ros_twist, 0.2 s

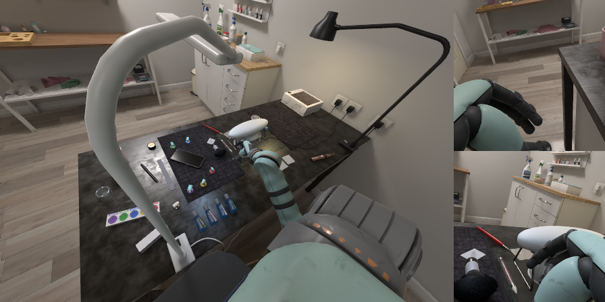R 421 -409 90, 56 19 -81, 61 -75 25, 37, tips 13 6 104, 13 73 105, 5 37 63. L 418 311 117, 10 -56 -82, -99 -17 0, 17, tips 13 -24 104, 20 -54 105, 6 -54 106. Base. Head -40 41. Camera 142 -55 579, 46 -49 -74, -64 -76 11

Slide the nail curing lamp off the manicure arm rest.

right_twist: {linear: {x: -0.019, y: -0.116, z: -0.033}, angular: {x: 0.29, y: -0.32, z: -0.51}}
right_gripper: {position: 0.036}
right_thumb: {thumb_x: 0.000, thumb_y: 0.000, thumb_z: 0.000}
right_index: {index_x: 0.000, index_y: 0.000, index_z: 0.000}
right_middle: {middle_x: 0.000, middle_y: 0.000, middle_z: 0.000}
left_twist: {linear: {x: 0.000, y: 0.000, z: 0.000}, angular: {x: 0.00, y: 0.00, z: 0.00}}
left_gripper: {position: 0.017}
left_thumb: {thumb_x: 0.000, thumb_y: 0.000, thumb_z: 0.000}
left_index: {index_x: 0.000, index_y: 0.000, index_z: 0.000}
left_middle: {middle_x: 0.000, middle_y: 0.000, middle_z: 0.000}
cmd_vel: {linear: {x: 0.000, y: 0.000}, angular: {z: 0.00}}
head: {pan: 0.00, tilt: 0.00}
